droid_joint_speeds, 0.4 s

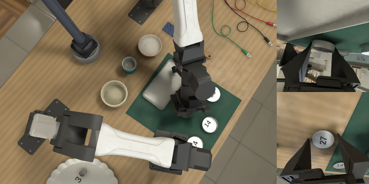R joints 27 38 79 63 90 -1, 401 -129 10, -1 0 -100, -46 89 0, 72. L joints 34 15 122 1 82 -9, 409 43 13, 48 -49 -73, 72 70 0, 55. Camera 348 -148 879, -12 16 -98, 79 62 0

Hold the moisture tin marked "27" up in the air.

[-0.01, -0.30, 0.18, -0.12, -0.07, 0.04, 0.04, -0.10, -0.10, -0.10, 0.21, -0.24, 0.25, 0.40]
